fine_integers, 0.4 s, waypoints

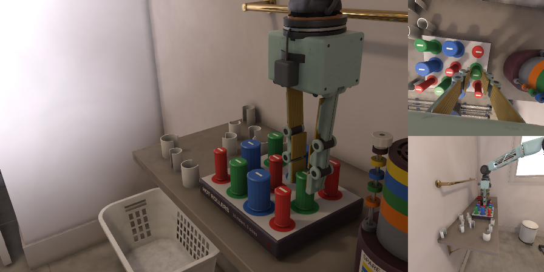R 1050 -350 109, 0 0 -100, -3 -100 0, 33. Camera 635 -748 439, 44 80 -41, 86 -51 -7
105047,-35045,10851,-31404,410,25,3287

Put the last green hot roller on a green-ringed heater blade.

105006,-35012,10515,-31386,408,32,4787
